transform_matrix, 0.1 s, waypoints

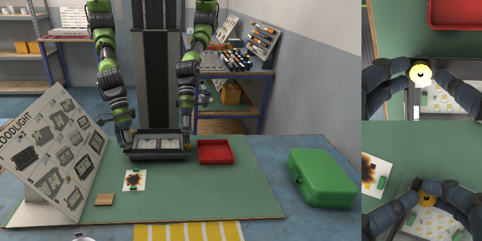R 491 -93 848, 0 -1 -100, -87 -49 0, 10, tips 0 -11 142, 12 9 143, -12 23 147. L 388 134 846, 0 1 -100, 100 -8 0, 27, tips 0 23 145, 12 -21 146, -12 -21 146. Base. Camera 1183 70 1347, -87 4 -50, 5 100 1
right matrix: 0.493 -0.870 0.002 0.491 -0.870 -0.493 -0.006 -0.093 0.006 0.001 -1.000 0.848; gripper: 0.010; thumb: 0.000 -0.011 0.142; index: 0.012 0.009 0.143; middle: -0.012 0.023 0.147
left matrix: 0.082 0.997 0.001 0.388 0.997 -0.082 0.006 0.134 0.006 0.000 -1.000 0.846; gripper: 0.027; thumb: 0.000 0.023 0.145; index: 0.012 -0.021 0.146; middle: -0.012 -0.021 0.146
base: 0.000 0.000 0.000

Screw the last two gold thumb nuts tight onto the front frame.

right matrix: 0.490 -0.872 -0.003 0.487 -0.872 -0.490 -0.002 -0.091 0.000 0.004 -1.000 0.845; gripper: 0.030; thumb: 0.000 -0.024 0.146; index: 0.012 0.025 0.146; middle: -0.012 0.027 0.147
left matrix: 0.077 0.997 -0.001 0.388 0.997 -0.077 0.001 0.133 0.001 -0.001 -1.000 0.846; gripper: 0.032; thumb: 0.000 0.025 0.146; index: 0.012 -0.023 0.147; middle: -0.012 -0.022 0.146
base: -0.001 0.000 0.000
